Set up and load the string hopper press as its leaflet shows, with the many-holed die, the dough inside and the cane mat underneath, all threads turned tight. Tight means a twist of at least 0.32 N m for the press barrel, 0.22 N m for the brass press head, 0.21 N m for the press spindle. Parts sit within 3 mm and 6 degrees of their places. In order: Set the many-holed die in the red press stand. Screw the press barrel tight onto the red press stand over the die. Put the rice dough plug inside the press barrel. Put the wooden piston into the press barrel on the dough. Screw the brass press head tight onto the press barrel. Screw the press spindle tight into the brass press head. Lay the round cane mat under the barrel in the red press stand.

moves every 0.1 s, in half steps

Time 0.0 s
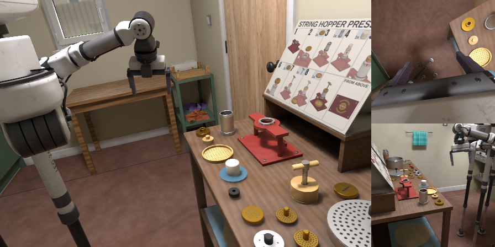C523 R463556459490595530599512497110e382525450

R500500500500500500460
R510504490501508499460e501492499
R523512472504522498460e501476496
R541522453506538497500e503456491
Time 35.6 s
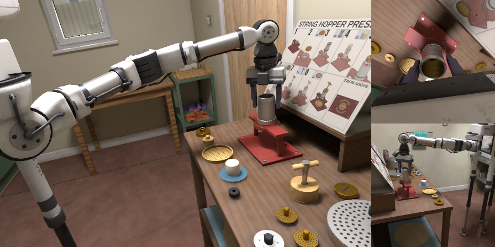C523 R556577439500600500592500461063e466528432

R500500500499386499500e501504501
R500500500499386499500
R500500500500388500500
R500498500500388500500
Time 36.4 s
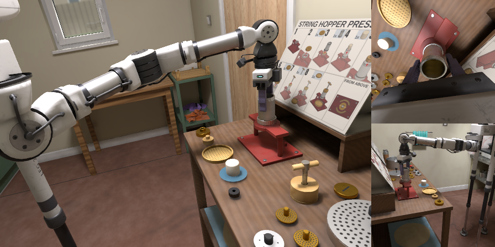C523 R556577439501600500551500586063e466528433

R500500500499482501500
R500500500500496500500
hold
R500500500500500500460
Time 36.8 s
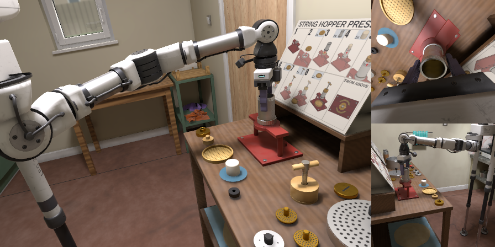C523 R556577439500600500547500588063e466528432

R500500500500500500460
R500502500500500500460
R500502500500500500460
R500500500500500500490
R500500500500502500490
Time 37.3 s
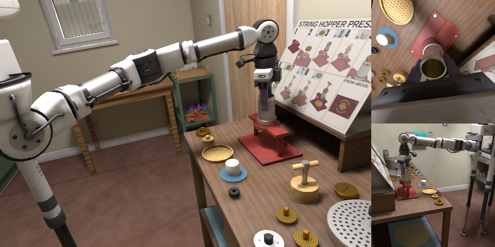C523 R556577439500600500547500588052e466528432

R500500500500526500490
R500500500500568500500
R500500500501600501500
R500500500501612501500
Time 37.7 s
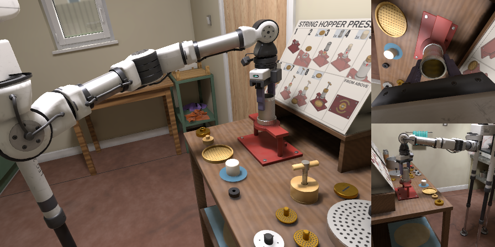C523 R556577439500600499579500562052e466528432

R500500500501612499500
R500500500501612499500
R500500500501614499500
R500500500501614499500
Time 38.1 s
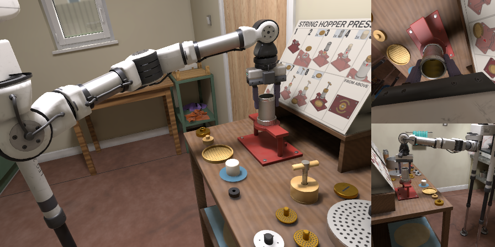C523 R556577439500600499599500485052e466528432

R500500500501614499500
R500500500501614499500
R500500500501612499500
R500500500501612499500
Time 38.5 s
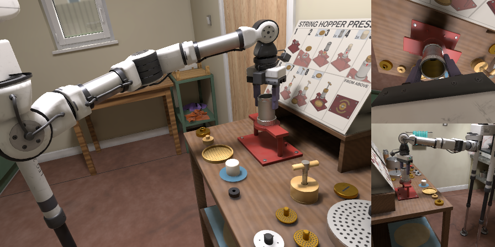C523 R556577439500600499556499417052e466529432

R500500500500614500500
R500500500501614501500
R500500500503614500500
R500500500503612500500
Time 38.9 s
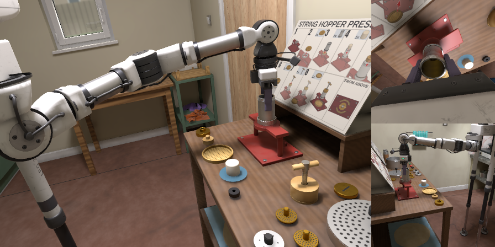C523 R556577439500600499478499403052e466529432

R500500500503612500500
R500500500501614499500
R500500500501614499500
R500500500501614499500
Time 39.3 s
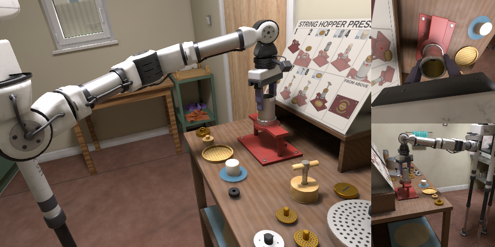C523 R556577439500600499414499450052e466529432

R500500500501614499500
R500500500501612499500
R500500500501612499500
R500500500501614499500
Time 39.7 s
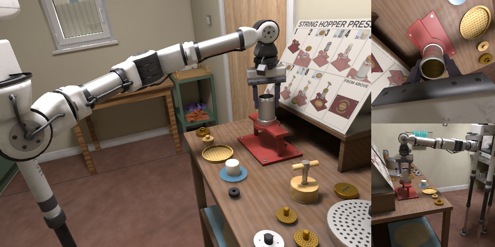C523 R556578439500600499404500528052e466529432

R500500500501598499500
R500500500501572499500
R500500500501542499500
R500500500501518499500
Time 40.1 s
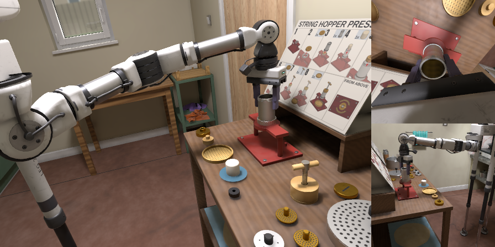C523 R556578439500600500433500574052e466529432

hold
hold
R500500500500500500511
hold
hold
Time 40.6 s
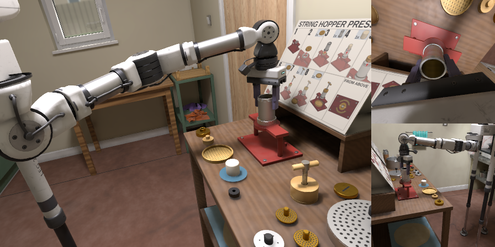C523 R556578439500600500434500575057e466529432

hold
hold
hold
R500500500500492500500
R500500500500454500500
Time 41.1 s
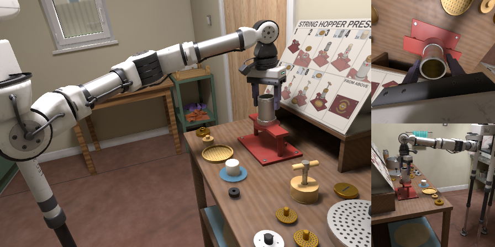C523 R556578439500600500433500574063e466529432

R500500500500414500500e496506502
R500500500500392500500
R500500500500388500500
R500502500499386499500
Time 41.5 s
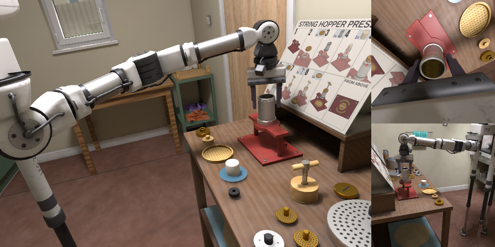C523 R556578439500600500401500513063e466530432

R500500500499386499500
R500500500500386500500
R500500500500388500500
R500500500500388500500
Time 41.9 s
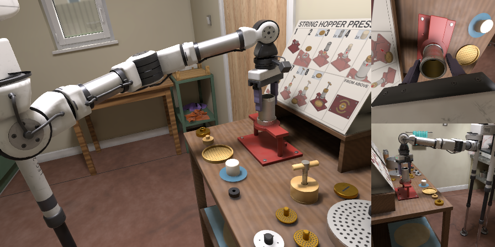C523 R556578439500600500423500436063e466529432

R500500500499388499500
R500500500499386499500
R499500501500386500500
R500500500500388500500
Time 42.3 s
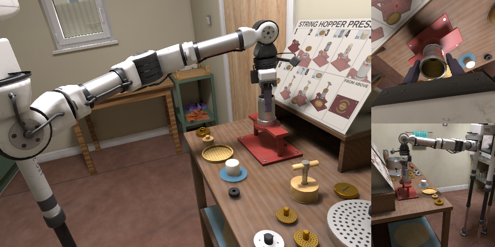C523 R556578439500600500494500400063e466529432

R500500500500388500500
R500500500499386499500
R500500500499386499500e501506501
R500500500500388500500
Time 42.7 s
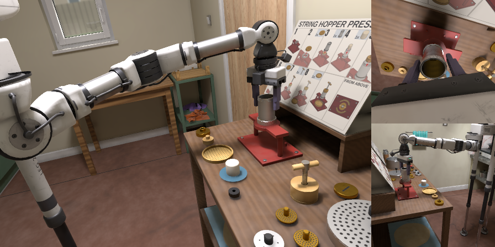C523 R556578439501600500569499428063e466529433

R500500500500388500500
R500500500500386500500
R500500500500386500500
R500500500500388500500
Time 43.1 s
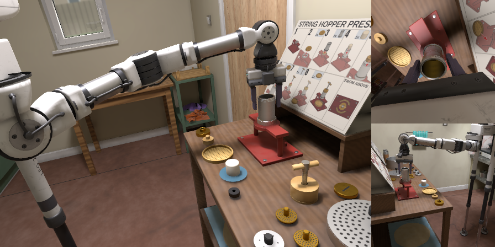C523 R556578439500600500600500501063e466529432

R500500500499388499500
R500500500499388499500
R500498500499392499500
R500498500500414500500
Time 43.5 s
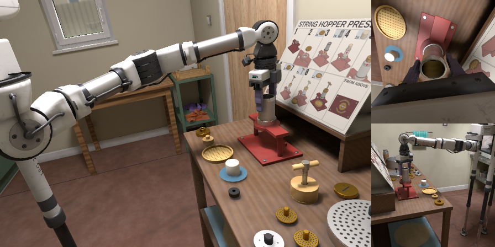C523 R556578439501600500569500572063e466529433

R500500500500442500500
R500500500499472501500
hold
R500500500500500500500
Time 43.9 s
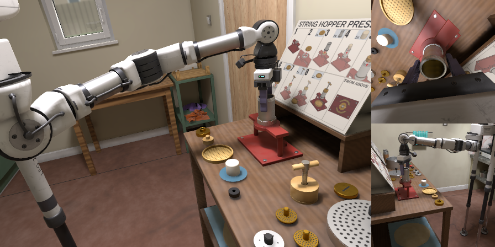C523 R556577439500600500547500588063e466528432

R500502500500500500460
R500500500500500500460
R500500500500500500460
hold
R500500500500500500460
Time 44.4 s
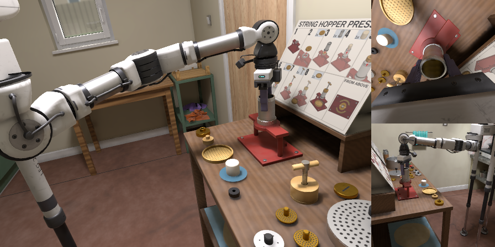C523 R556578439500600500547500588052e466528432

R500500500500500500490
R500500500500508500490
R500500500500544500490
R500500500500586500500
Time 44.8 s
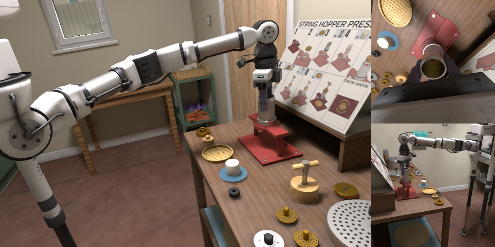C523 R556578439500600499558500582052e466528432

R500500500500606500500
R500500500501610499500
R500500500501612499500
R500500500501612499500
